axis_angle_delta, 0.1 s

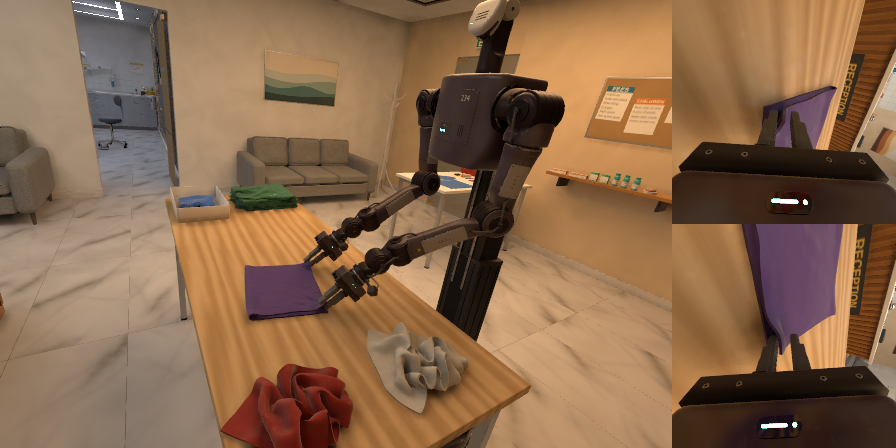R 522 -164 832, 74 -3 -67, 67 -3 74, 18. L 536 99 832, 74 -3 -67, 67 -3 74, 18. Base. Camera 829 886 1423, -33 -87 -36, -94 31 11

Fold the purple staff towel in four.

right position: -1.9 0.1 0.6
left position: -1.9 0.1 0.6
base: 0.0 0.0 0.0
